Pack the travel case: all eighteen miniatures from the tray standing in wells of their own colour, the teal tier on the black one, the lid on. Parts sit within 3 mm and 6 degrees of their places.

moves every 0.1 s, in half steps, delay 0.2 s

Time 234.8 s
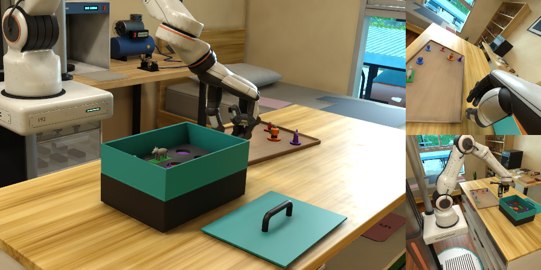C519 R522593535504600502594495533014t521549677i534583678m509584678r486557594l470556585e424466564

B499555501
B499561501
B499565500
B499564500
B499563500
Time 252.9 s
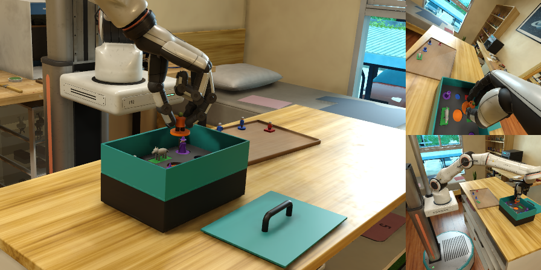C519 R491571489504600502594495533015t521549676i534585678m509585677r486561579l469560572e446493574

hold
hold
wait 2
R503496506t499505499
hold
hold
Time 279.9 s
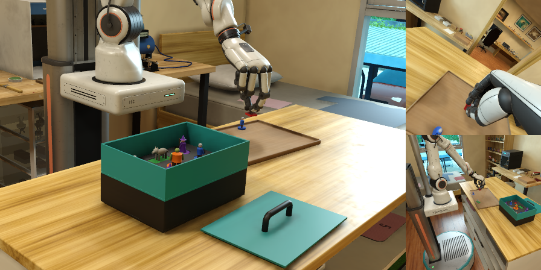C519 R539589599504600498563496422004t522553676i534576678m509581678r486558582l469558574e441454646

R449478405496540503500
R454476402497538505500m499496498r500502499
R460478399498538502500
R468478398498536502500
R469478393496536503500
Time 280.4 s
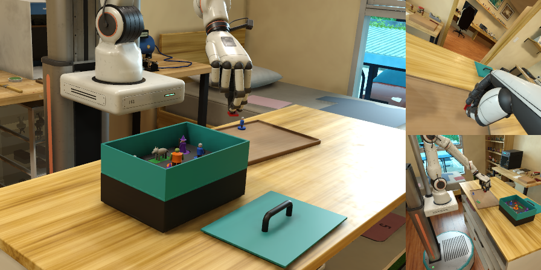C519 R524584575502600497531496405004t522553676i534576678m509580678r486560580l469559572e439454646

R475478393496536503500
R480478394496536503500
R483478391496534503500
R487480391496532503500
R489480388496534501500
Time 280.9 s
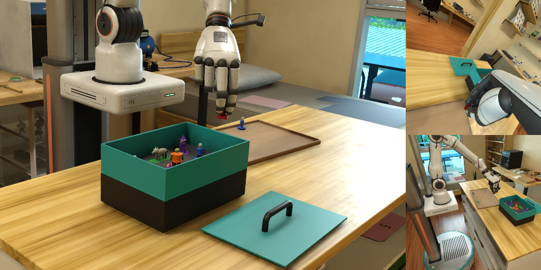C519 R516578546501600497498497400004t522553676i534576678m509580678r486561579l469559572e448455638

R491482390496532501500
R495484391496530501500
R495486389496532503500
R497490399498528502500
R498494411496524501500
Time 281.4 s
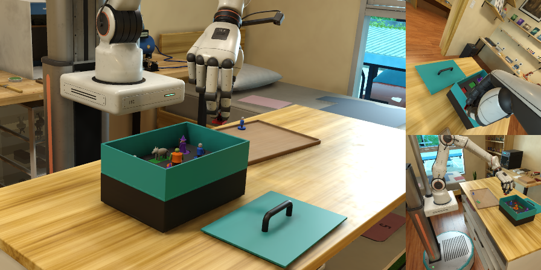C519 R514573517499600497468497405004t522553676i534576678m509580678r486561579l469559572e460461621

R496502436496518501500
R498506460496512501500
R497504480
hold
hold
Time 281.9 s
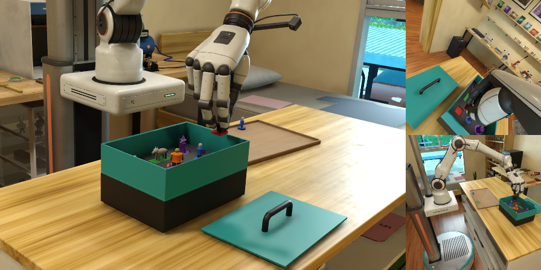C519 R513573496498600498450497413004t522553676i534576678m509580678r486561579l469559572e469471606

R500498502
Rt500506498
hold
hold
R499498504
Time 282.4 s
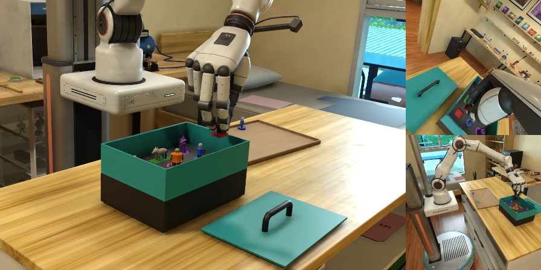C519 R513573495498600496450496414004t522553676i534576678m509580678r486561579l469559572e469471605

hold
hold
hold
R498510498503502495500
R497522494505504491500
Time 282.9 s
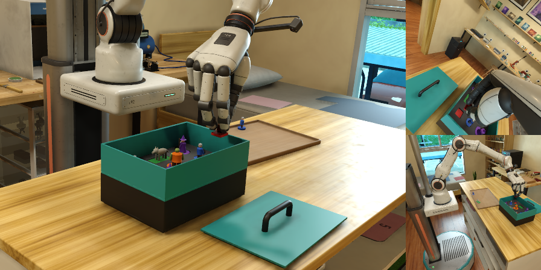C519 R513573496498600496450495414004t521553676i533576678m509580678r486561579l469559572e469471606

R495540495505504491500
R498550498503502493500
R498550500
R498538502
R498524502
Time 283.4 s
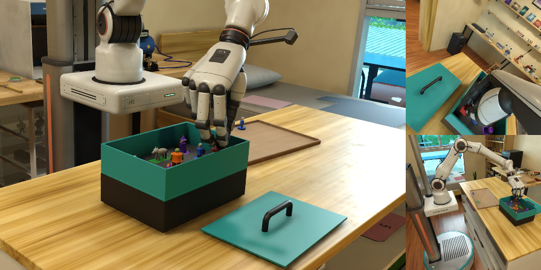C519 R513583495503600500448502415004t521553676i533576678m509580678r486561579l469559572e469473602

R498518502
R498514500
R498510500
R498504502
R498500502
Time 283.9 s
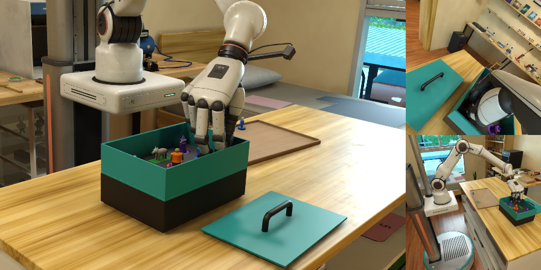C519 R513590494503600500448501415004t521553676i533576678m509580678r486561579l469559572e471475600

hold
hold
Rt500503499i500499499m500498499
Rt499500500i500499500m500499500
Rt500499500i500501500m500501500
Rt500498500i500502500m500502500
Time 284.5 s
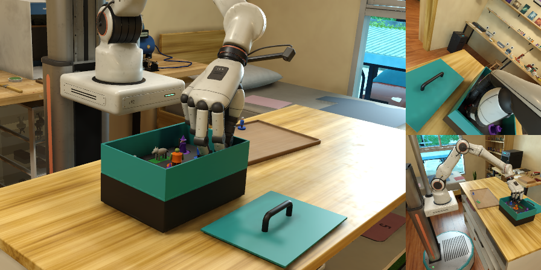C519 R513590495503600500447501415004t521553676i534576678m509580678r486561579l469559572e471476600

Rt500498500i500503500m500503500
Rt500498500i500503500m500503500
hold
Ri500505500r500497504l501498505
R498490502r500496506l500498504
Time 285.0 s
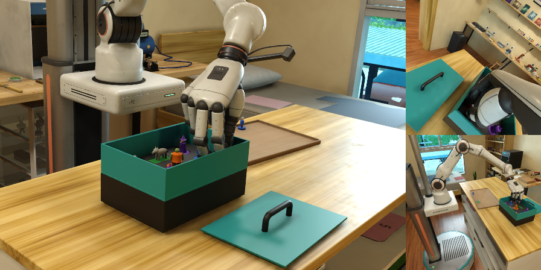C519 R513590495503600500447501415011t521550676i534579678m509584678r486561579l469559572e471476600

R498474502r500499507l501497508
R499454506r500499504l500499505
R498438512r500500503l501500505
R497438531r500500503l501500502
R492450556r500500503l501500502
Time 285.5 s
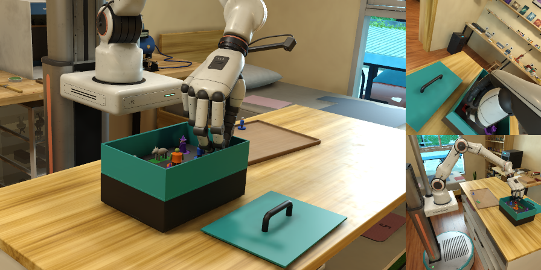C519 R513583495503600499447501415013t521549676i534584678m509584678r486558587l469556580e470474602

R490466578500498502500r500500503l500500502
R490484593r500500503l500500502
R489500601500500502500r500500503
R488510603500500502500r500499502l501499501
R488512603501498504500r500499502l501499501
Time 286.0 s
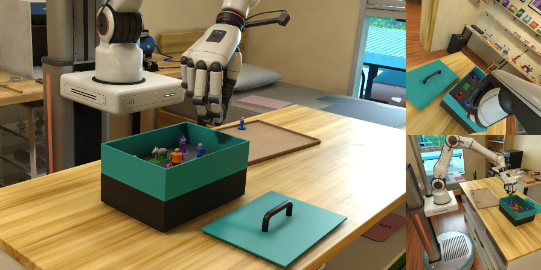C519 R511574514503600498448500414013t521549676i534584678m509584678r486558592l469556584e463464615

R489514601
R488514603
R488514603503500504500
R488514603503498504500
R489514601
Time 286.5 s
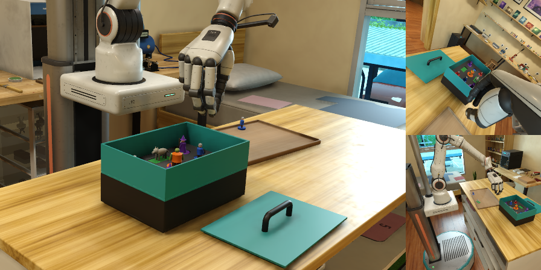C519 R508577542501600497449498414014t521549676i534584678m509584678r486557594l470555585e456458630

R487514601502498502500
R487514599
R489520599503500504500
R491528597503500504500
R491538584
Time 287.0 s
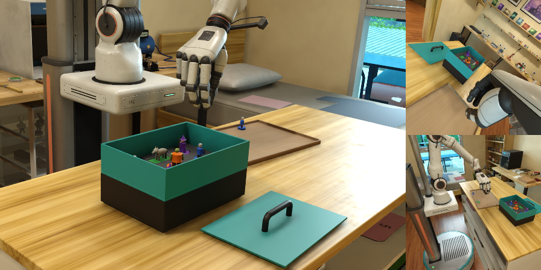C519 R506581569500600495450496414014t521549676i534584678m509584678r486557594l470555585e447455642

R490548568
R495548543
R497542521
R497528507
R498512502
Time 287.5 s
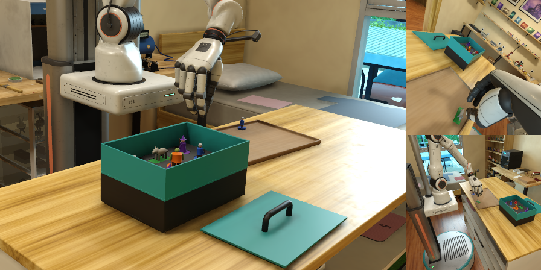C519 R504592587498600495450495414014t521549676i534584678m509584678r486557594l470555585e449455644

hold
R498498500500498500500
hold
hold
R500500500
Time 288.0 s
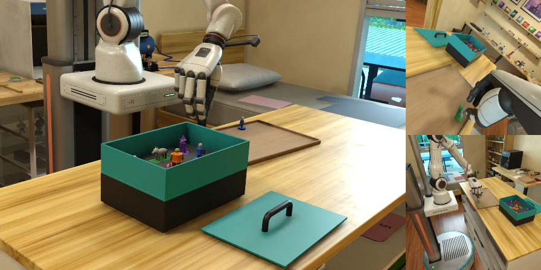C519 R504595588498600496451496413014t521549676i534584678m509584678r486557594l470555585e451455643

R500502500t500496500i500503500m500503500
R500516500t500491500i500509500m500509500
R500530500500498500500t500486500i500514500m500514500
R498542502t500484500i500516500m500516500
R498546502
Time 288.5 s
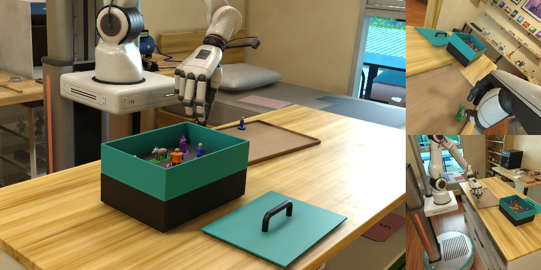C519 R504597588498600496451496413025t521544676i534589678m509590678r486557594l470555585e453455642

R498540500
R498526498
R498512500
R498502500
hold
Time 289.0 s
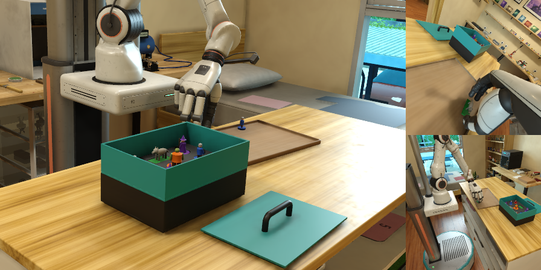C519 R504607588498600496451496413052t521530676i534603678m509603678r486557594l470555585e463458639

hold
hold
hold
R498498498
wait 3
Rt500505500i500495500m500495500
Rt500511500i500489500m500489500
Rt500511500i500488500m500488500
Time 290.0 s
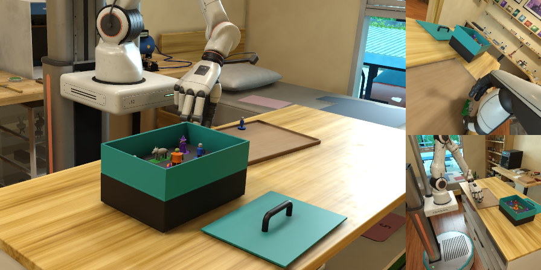C519 R504607588498600496452496413052t521530676i534603678m509603678r486557594l470555585e463458639

Rt500510500i500489500m500489500
Rt500498500i500499500m501500500
Rt501502499i499500499m500500499r500500498l500500498
R500492498r500500496l500500497
R500474498r500500496l501500496
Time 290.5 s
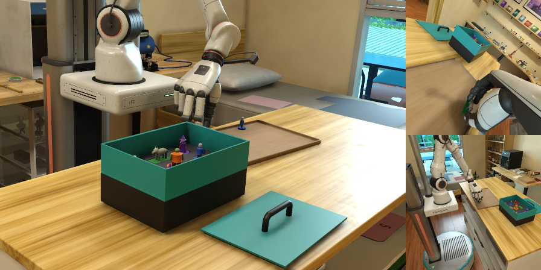C519 R504607588498600496452496413034t521537677i534592678m509593678r486557594l470555585e463458639

R499452496r500500496l501501496
R496432488t500502500i500499500r500501497
R498420472500502500500r500501497l500501498
R499416452r500502498
R497426432500504502500
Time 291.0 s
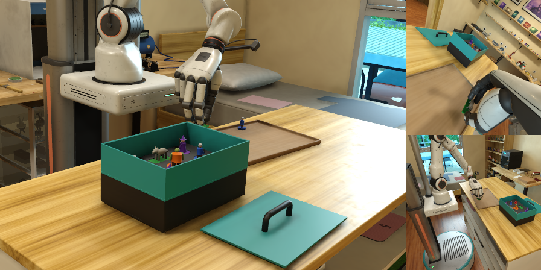C519 R504595586498600496451496413034t522538676i534593678m508593678r486557588l470556579e454456642

R497440415500506502500
R497456405500506500500
R497468401498506500500
R496474397498506500500
R496478397496506501500
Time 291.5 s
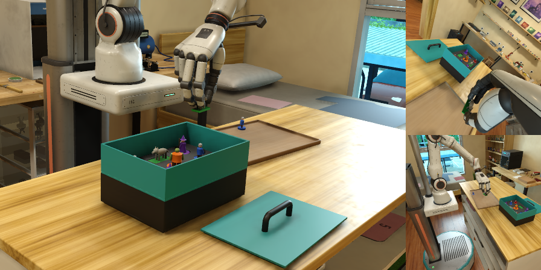C519 R504578565498600498448497415034t522538677i534593678m509594678r486559587l470557579e446455642

R496480397496506501500
R498480395t499502500l500500499
R496480397496504501500
R496480397496506499500
R496480397496506499500
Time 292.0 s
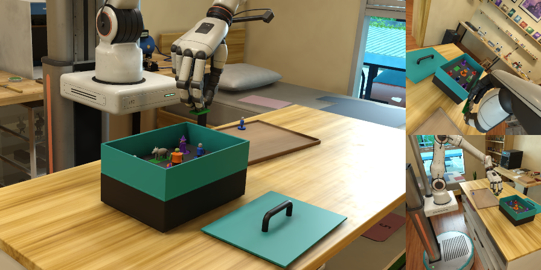C519 R503572537497600498444497417034t521538677i534593678m509594678r486559586l470557578e454457632

R496480397496506501500
R498480397496506501500
R499480399496506499500
R496484395496506499500
R496492395498506498500
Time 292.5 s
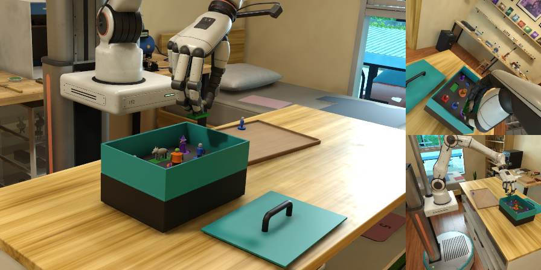C519 R502567508497600498439497421034t521538677i534593678m509594678r486559586l469557578e461463617

R497506405498506500500
R498520419496504501500
R499532443496502499500
R500534472496502499500
R499526492
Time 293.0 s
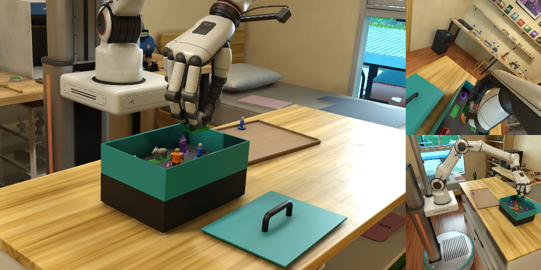C519 R501568483497600499436497424034t521538677i534593678m509594678r486559586l469557578e468475599

R500512500
hold
hold
hold
hold
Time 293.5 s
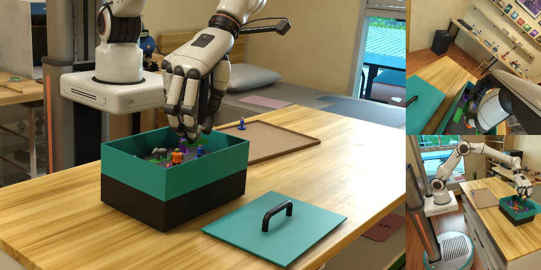C519 R500573481497600497435496424034t521538677i534593678m509594678r486559586l469557578e469478596

hold
R499498504
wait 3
R499502504495498497500
R499510508489496496500
R498518512485496494500
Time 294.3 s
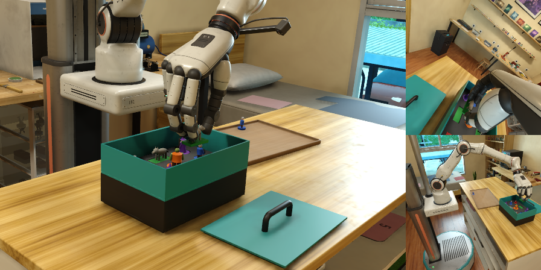C519 R501573481497600497435496424034t521538677i534593678m509594678r486559586l469557578e469478596

R498526512483496493500
R500540510487496494500
R499552506493498495500
R498546502
R496534503
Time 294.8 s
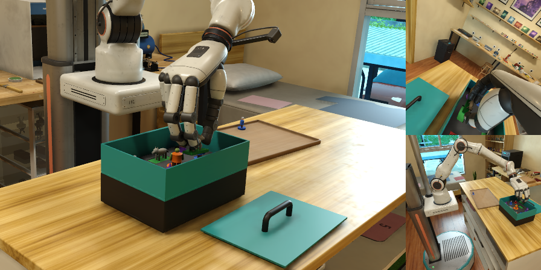C519 R501580483503599485438490422034t521538677i534593678m509594678r486559586l469557578e467474600

R498518502
R498510502
R498504502
R499502504
R499500506
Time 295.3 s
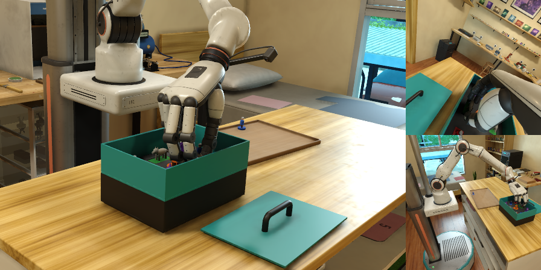C519 R501588483504599484438490422034t521538677i534593678m509594678r486559586l469557578e468476598

R499498506
R500500502505500503500
R501502496511500506500t500502499
R503504491517500507500
R503504491517500507500
